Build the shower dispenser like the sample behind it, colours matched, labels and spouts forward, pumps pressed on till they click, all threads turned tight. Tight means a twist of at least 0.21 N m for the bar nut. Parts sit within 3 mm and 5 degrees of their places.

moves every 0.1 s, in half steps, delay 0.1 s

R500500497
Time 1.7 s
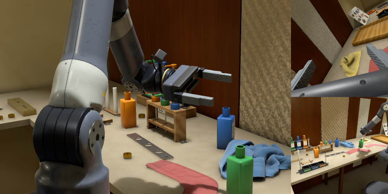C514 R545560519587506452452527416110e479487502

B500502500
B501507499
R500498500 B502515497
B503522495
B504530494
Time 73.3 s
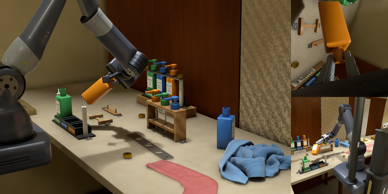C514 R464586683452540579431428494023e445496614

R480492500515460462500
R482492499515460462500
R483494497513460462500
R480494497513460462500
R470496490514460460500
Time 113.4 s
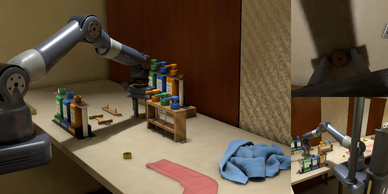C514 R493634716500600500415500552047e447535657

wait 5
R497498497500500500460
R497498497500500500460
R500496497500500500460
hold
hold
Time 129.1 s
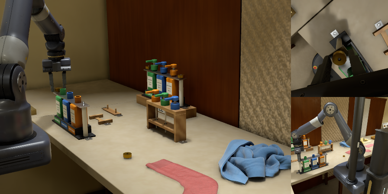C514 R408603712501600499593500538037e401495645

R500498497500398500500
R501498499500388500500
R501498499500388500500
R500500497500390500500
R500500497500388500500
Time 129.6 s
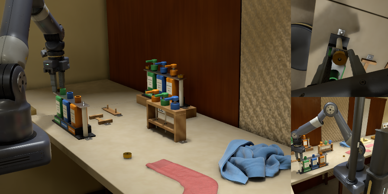C514 R409603712501600500525500597037e401495644

R500498497500388500500
R501498499500388500500
R501498499500386500500
R500498500499386501500
R499498499499388501500
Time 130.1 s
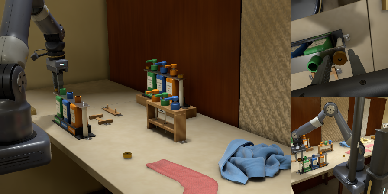C514 R409603712500600500428501570037e401495644

R500500497500388500500
R500498497500388500500
R500498497500386500500
R500498497500386500500
R500500497500386500500
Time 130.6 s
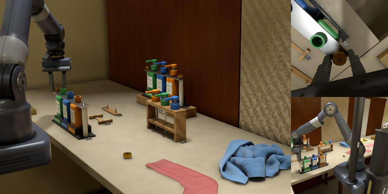C514 R409603712500600499407500464037e401495644

R501498499500386500500
R500498500500386500500
R499498499500388500500
R500500497500388500500
R500500497500388500500
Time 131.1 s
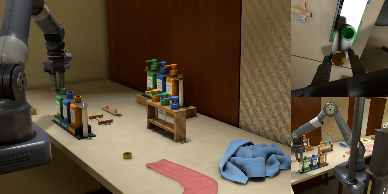C514 R408603712500600499475499403037e401495645

R501498499500386500500
R501498499500386500500
R501498499500390500500
R500500497500408500500
R500498497501430501463
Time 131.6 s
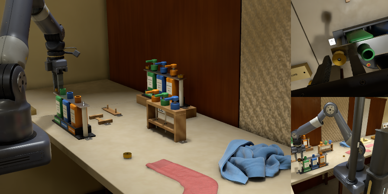C514 R409603712501600499567499426037e401495645

R500498497501462501500
hold
hold
hold
hold
R500500497500504500500
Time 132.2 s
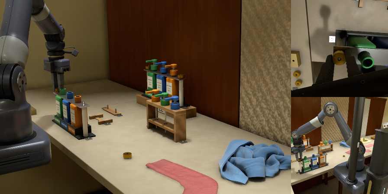C514 R409603712500600500579500438025e401495644

R500500497500526500500
R500500497500552500500
R500500497500580500500
R500500497500602500500
R500500497500612500500
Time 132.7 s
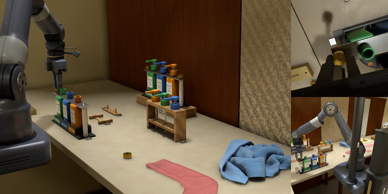C514 R408603713500600500533500406025e401495644

R500500497500612500500
R500500497500610500500
R500500497500610500500
R501500496500612500500
R501500496500614500500
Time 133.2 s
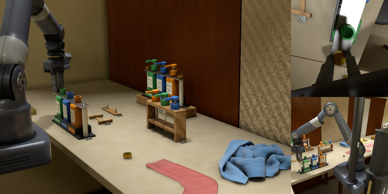C514 R409603713501600500436500423025e401495644

R501500496500614500500
R501500496500612500500
R500500497500612500500
R500500497500612500500
R500500497500612500500
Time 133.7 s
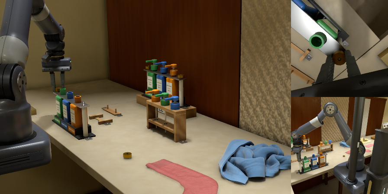C514 R409603713501600500402501518025e401495645

R499500496500612500500
R499500496500614500500
R499500496500614500500
R499500496500612500500
R499500496500614500500
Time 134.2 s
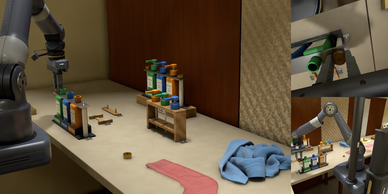C514 R409603713500600499465501594025e401495645

R499500496500614500500
R500500497500614500500
R500500497500612500500
R500500497500612500500
R500500497500612500500
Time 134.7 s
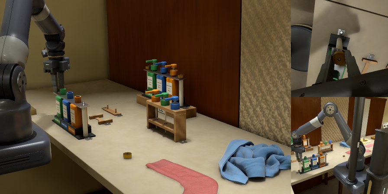C514 R409603712500600499564500577025e401495645

R500500497500610500500
R500500497500594500500
R500500497500568500500
R500500497500538500500
hold
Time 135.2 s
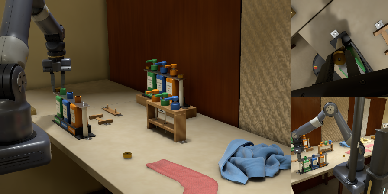C514 R409603712500600500599500514025e401495645

hold
hold
R500500497500500500512
hold
hold
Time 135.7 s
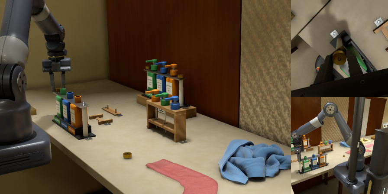C514 R409603712500600499599500513037e401495645

hold
R500498500501486499500
R500498500501460499500
R500498497500432500500
R500498497500408500500
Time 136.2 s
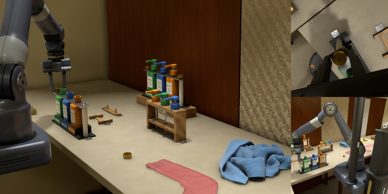C514 R409603712501600500592500540037e401495645

R501498499500394500500
R501498499500388500500
R500500497500386500500
R500500497500388500500
R499498499500388500500
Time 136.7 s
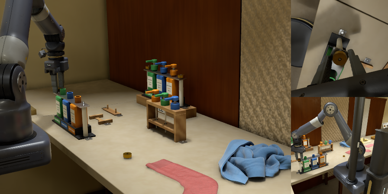C514 R409603712501600500513500599037e401495644

R500498500500390500500
R500498497500386500500
R500498497500386500500
R501498499500388500500
R501500499500386500500
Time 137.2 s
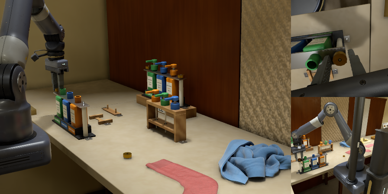C514 R409603712500600500420500560037e401495644

R500500497500388500500
R500498497500388500500
R500498497500388500500
R501498499500388500500
R500498500500388500500
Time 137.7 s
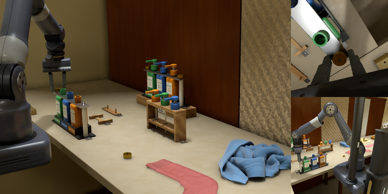C514 R409603712500600500408500462037e401495644

R499498499500388500500
R500500497501386499500
R500500497501388499500
R500498497500388500500
R500498497500388500500
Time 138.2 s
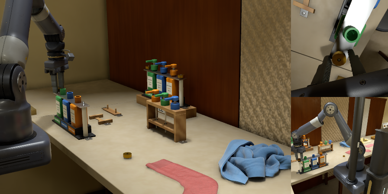C514 R408603712500600500487500401037e401495644

R501498499500388500500
R501498499500386500500
R501500499500398500500
R500500497500420500500
R499498499500446500463
